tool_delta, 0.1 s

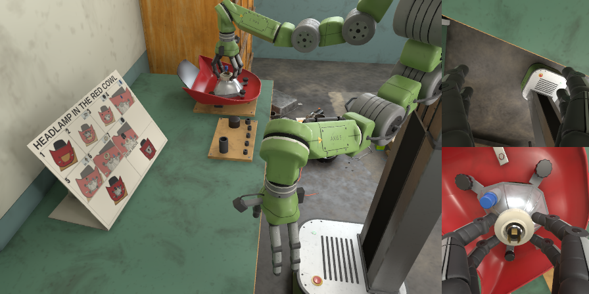R 14 632 1307, 0 100 0, 86 0 -51, 47, tips 19 -33 146, 18 31 146, -18 29 146, -18 -32 146. L 103 605 462, 0 100 0, -20 0 98, 126, tips 18 74 147, 18 -74 147, -18 -74 147, -18 74 147. Base. Camera 730, -1 61 79, 100 2 0

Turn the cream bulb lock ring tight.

R500500500500500500504t500498500i500503500m500504500r500497500 L500500500 B500500500
